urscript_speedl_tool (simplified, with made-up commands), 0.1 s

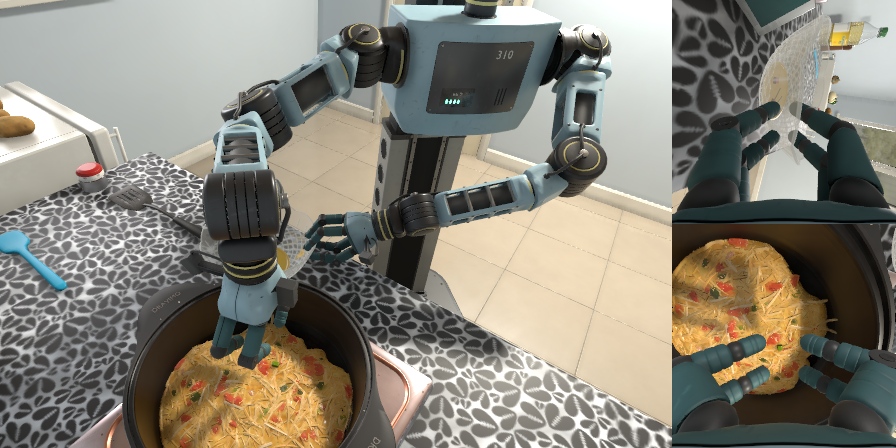R -80 463 322, 0 100 0, 31 0 95, 29, tips 19 -23 110, 19 22 110, -19 23 110, -19 -23 110. L -21 561 617, -91 41 2, -41 -91 1, 8, tips 19 13 131, 19 -12 131, -19 -12 131, -19 13 131. Camera 635, 3 63 77, 100 -4 0

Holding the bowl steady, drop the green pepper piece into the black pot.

right: speedl(in_tool([0.071, 0.119, -0.145, 0.02, 0.00, 0.19]), a=5)
right: rq_move(172)
right: set_thumb([0.000, 0.000, 0.000])
right: set_index([0.000, 0.000, 0.000])
right: set_middle([0.000, 0.000, 0.000])
right: set_ring([0.000, 0.000, 0.000])
left: speedl(in_tool([0.000, 0.000, 0.000, 0.00, 0.00, 0.00]), a=5)
left: rq_move(223)
left: set_thumb([0.000, 0.021, 0.003])
left: set_index([0.000, -0.024, 0.001])
left: set_middle([0.000, -0.024, 0.001])
left: set_ring([0.000, 0.021, 0.005])
